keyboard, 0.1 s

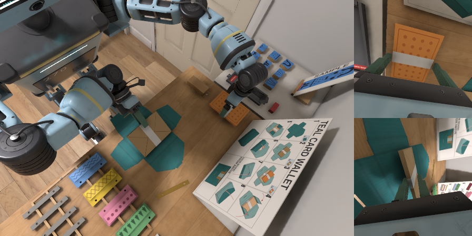R -80 659 271, 53 67 -52, 50 -74 -45, 24. L 285 676 374, 0 100 0, -68 0 -73, 110. Base. Camera 1510, 7 91 41, 100 -8 0

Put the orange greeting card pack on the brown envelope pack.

R> a4 f6 w4 x1 L> f2
